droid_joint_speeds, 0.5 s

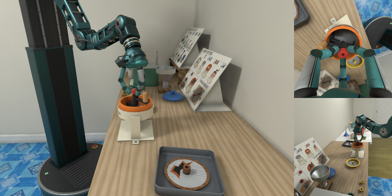R joints 1 28 83 -13 -73 -161, 596 -31 176, 0 -1 -100, -94 34 0, 28, tips 0 -22 153, 20 12 153, -19 11 153. Torso joints 755. Base. Camera 1068 -532 412, -59 72 -36, 77 63 0

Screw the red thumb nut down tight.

[-0.14, 0.16, -0.28, -0.71, -0.37, 1.21, 0.96, 0.000, 0.034, -0.019, -0.046, -0.025, -0.028, 0.045, -0.026, -0.029, 0.000, 0.000, 0.000, 0.000]
